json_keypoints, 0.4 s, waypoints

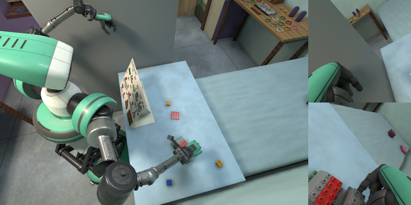R 224 -620 823, 1 -2 -100, 92 -40 2, 15, tips 15 26 124, 15 66 125, 7 45 63, -10 43 56, -22 42 51. L 559 147 1151, 11 -4 -99, -86 50 -11, 14, tips 15 -27 124, 15 -67 125, 7 -43 74, -10 -40 66, -21 -39 60. Base. Camera -54 -570 1697, 44 29 -85, 52 -85 -3
{"right": {"points": [223.2, -617.1, 943.3, 208.0, -613.0, 823.1, 240.1, -626.8, 823.6], "thumb": [15.4, 25.6, 124.1], "index": [15.2, 66.1, 125.1], "middle": [6.7, 45.0, 62.5], "ring": [-9.9, 42.6, 55.8], "little": [-21.7, 41.8, 51.1]}, "left": {"points": [545.7, 152.0, 1270.3, 544.2, 155.3, 1149.2, 573.2, 138.6, 1153.1], "thumb": [15.0, -26.6, 124.3], "index": [15.1, -67.1, 125.1], "middle": [6.5, -43.5, 73.7], "ring": [-9.7, -40.3, 66.1], "little": [-21.0, -38.9, 59.6]}, "base": [0.0, 0.0, 0.000]}

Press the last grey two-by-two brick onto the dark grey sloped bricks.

{"right": {"points": [222.3, -617.4, 933.7, 213.6, -615.8, 813.6, 232.0, -623.7, 813.8], "thumb": [16.9, 47.0, 118.0], "index": [18.8, 43.7, 117.4], "middle": [6.8, 45.0, 62.4], "ring": [-10.0, 42.8, 55.5], "little": [-21.1, 41.0, 51.8]}, "left": {"points": [546.4, 150.8, 1270.2, 544.9, 154.2, 1149.1, 573.8, 137.5, 1152.9], "thumb": [15.1, -26.5, 124.3], "index": [15.0, -67.3, 125.1], "middle": [6.5, -43.6, 73.9], "ring": [-9.8, -40.6, 65.4], "little": [-21.2, -39.3, 59.2]}, "base": [0.0, 0.1, 0.000]}
